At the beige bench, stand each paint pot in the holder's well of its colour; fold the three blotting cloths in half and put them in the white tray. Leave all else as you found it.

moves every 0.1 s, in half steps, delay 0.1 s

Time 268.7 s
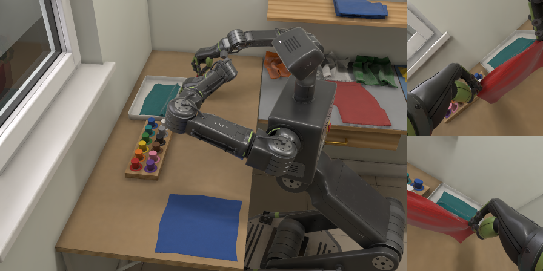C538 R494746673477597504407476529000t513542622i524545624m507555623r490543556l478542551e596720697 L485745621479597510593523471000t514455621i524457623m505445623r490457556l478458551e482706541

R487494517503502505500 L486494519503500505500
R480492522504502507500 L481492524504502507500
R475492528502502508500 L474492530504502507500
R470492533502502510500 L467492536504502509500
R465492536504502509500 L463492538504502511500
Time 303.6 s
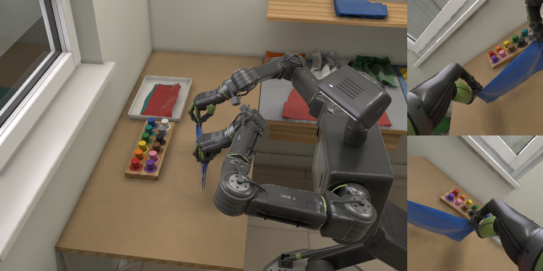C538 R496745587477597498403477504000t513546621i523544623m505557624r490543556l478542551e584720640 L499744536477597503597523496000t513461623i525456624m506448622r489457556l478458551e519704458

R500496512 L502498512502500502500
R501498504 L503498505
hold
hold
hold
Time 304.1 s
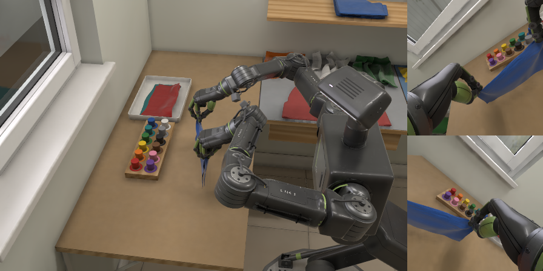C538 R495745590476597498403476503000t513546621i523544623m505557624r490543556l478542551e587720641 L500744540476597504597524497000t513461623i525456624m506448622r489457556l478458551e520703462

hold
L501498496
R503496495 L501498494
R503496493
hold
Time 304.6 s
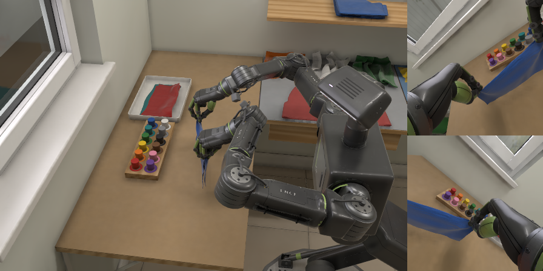C538 R495745590476597498403476503000t513546621i523544623m505557624r490543556l478542551e586720641 L499744539476597504597524497000t513461623i525456624m506448622r489457556l478458551e520703461

hold
hold
hold
hold
hold
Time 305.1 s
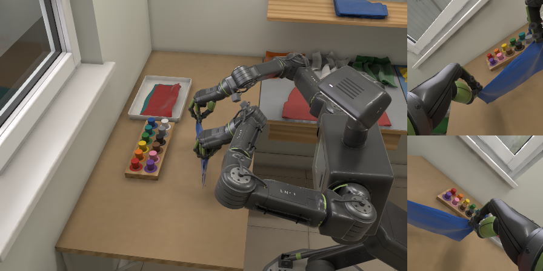C538 R495745590476597498403476503000t513546621i523544623m505557624r490543556l478542551e586720641 L499744539476597504597524497000t513461623i525456624m506448622r489457556l478458551e520703461

hold
hold
hold
B502498498
B507492493
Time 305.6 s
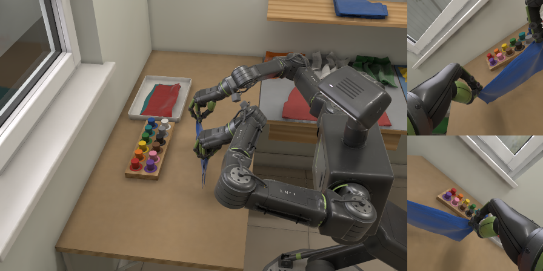C538 R495745590476597498403476503000t513546621i523544623m505557624r490543556l478542551e586720641 L499744539476597504597524497000t513461623i525456624m506448622r489457556l478458551e519703462

B516482484
B524471475
B531462468
B536456463
B539453460
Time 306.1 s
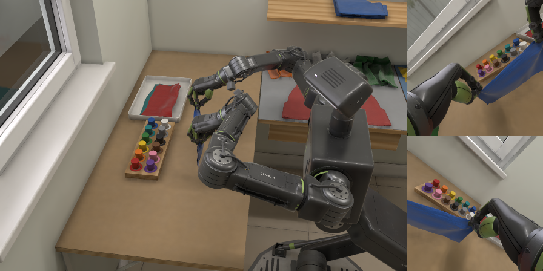C538 R493745619476597500404476512000t513546621i523544623m505557624r490543556l478542551e588720660 L492744568477597507596524487000t513461623i525456624m506448622r489457556l478458551e504703489

B540452458
Lt505476490 B539452459
B536457463
B531463468
R503494493 B525471474
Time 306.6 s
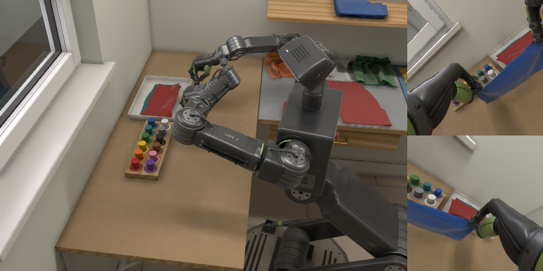C538 R493745662476597503406476526000t513546621i523544623m505557624r490543556l478542551e594720689 L485744612478597509593524474000t513460623i525456624m506447623r489457556l478458551e486703531

L502496491 B517480482
B508490491
hold
hold
hold
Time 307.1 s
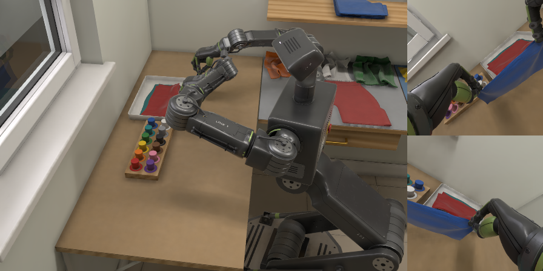C538 R495744671476597504407476529000t513546621i523544623m505557624r490543556l478542551e596720695 L485743621478597511592524471000t513460623i525456624m506447623r489457556l478458551e483703540

hold
hold
hold
hold
hold
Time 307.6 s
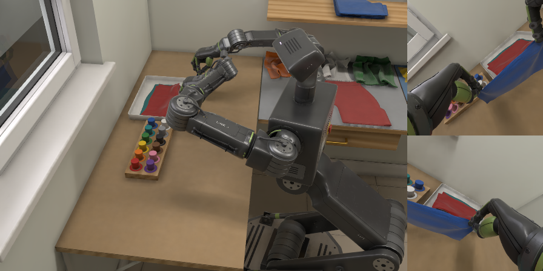C538 R495745671477597504407476529000t513546621i523544623m505557624r490543556l478542551e596720695 L485744621478597510593524470000t513460623i525456624m506447623r489457556l478458551e483703541

hold
hold
hold
hold
hold
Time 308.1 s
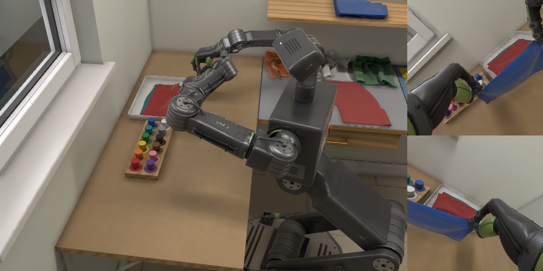C538 R495745671476597504407476529000t513546621i523544623m505557624r490543556l478542551e596720695 L485744621478597510593524471000t513460623i525456624m506447623r489457556l478458551e483703541

hold
hold
hold
R498496500 L498496500
R497494505500500502500 L497494505500500502500
R492490510501500504500 L492490512501500504500
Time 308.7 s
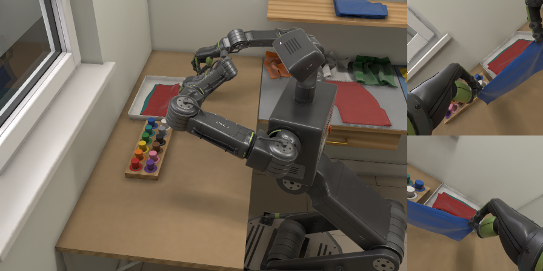C538 R495745672476597504407476529000t513546621i523544623m505557624r490543556l478542551e596720695 L485744622478597510593524471000t513460623i525456624m506447623r489457556l478458551e483703541

R489488517501502504500 L487488517503500504500
R484484524501502506500 L483484524503502505500
R479480529504502507500 L479482529504502507500
R474478532504502509500 L474482532504502509500
R468478535504502509500 L468482535504502509500
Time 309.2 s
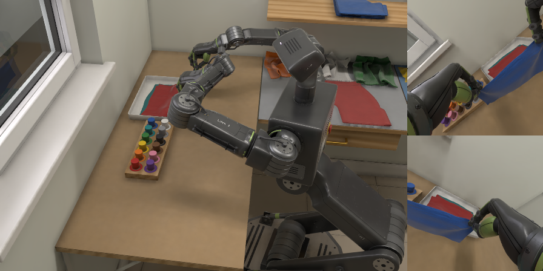C538 R490741678472596506409471530000t513546621i523544623m505557624r490543556l478542551e595720695 L480740629473596513591529470000t513460623i525456624m506447623r489457556l478458551e485703545

R467482536504502509500 L465484536504502509500
R462486534502502510500 L461486537504502509500
R458490533502502510500 L458490533504502509500m500508496e507500515
R454492532504502509500 L456492532504504507500e508500517
R451494531504504507500 L451494531504504507500e505506515
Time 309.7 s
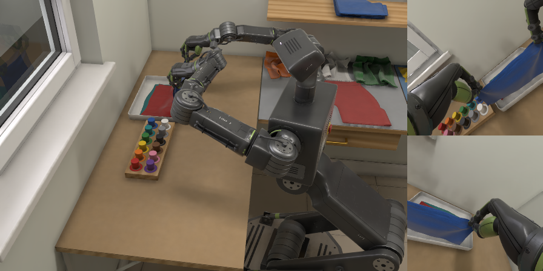C538 R480738688464593508412464531000t513546621i523544623m505557624r490543556l478542551e591721695 L470737638467593515588537469000t513460623i525456624m506447623r489457556l478458551e487703549

R451496529504504507500 L451498531504502507500e506512517
R451496529504504509500 L451498531504502509500t505476489e506514519
R451498529504502509500 L451498531504504509500e506514519
R452498526502502508500 L452498526504504507500
R453500522503502505500 L453500522503502505500
